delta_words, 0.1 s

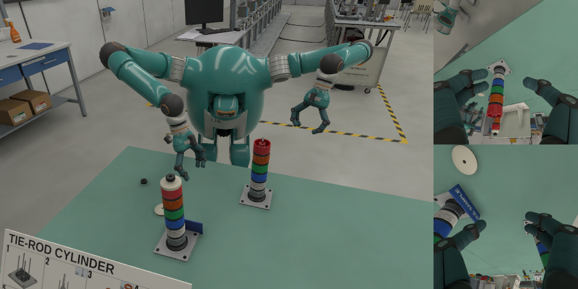R -73 600 769, 26 95 -15, 50 1 87, 65, tips 0 -42 141, 12 40 142, -12 40 142. L 323 509 899, -26 94 -22, 64 0 -77, 55, tips 0 36 134, 12 -36 135, -12 -35 135. Base. Camera 746, 0 54 84, 100 -1 0

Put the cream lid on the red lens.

R left 56 down 33 near 19 tipaway 1 tipleft 2 close 1t500500500i500499500m500499500 L right 0t500500500i500500500m500500500
